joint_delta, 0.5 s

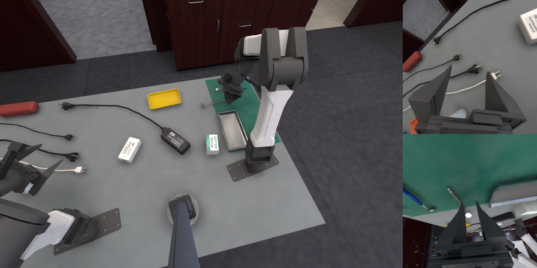R joints -17 17 106 66 60 -103, 367 -343 31, 2 51 -86, -99 10 4, 26. L joints -49 -24 143 43 43 72, 301 344 120, 69 -32 -65, -71 -49 -51, 75. Camera -96 -25 628, 49 -19 -85, -37 -93 0

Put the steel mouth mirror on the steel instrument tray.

R548500497487500548500
